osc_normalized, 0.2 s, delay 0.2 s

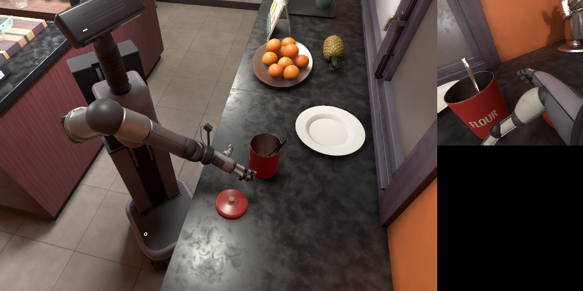R 385 263 109, -1 90 -44, 100 1 0, 81, tips 13 -31 89, 18 110 90, 3 111 91, -11 111 88. Camera 868 -97 909, -56 31 -77, 51 86 -3

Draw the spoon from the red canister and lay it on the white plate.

[-0.010, 0.113, -0.030, 0.033, 0.000, 0.039, -1.00, -0.001, 0.020, 0.020, 0.000, -0.019, 0.012, 0.000, -0.007, 0.007, 0.000, -0.019, 0.019]
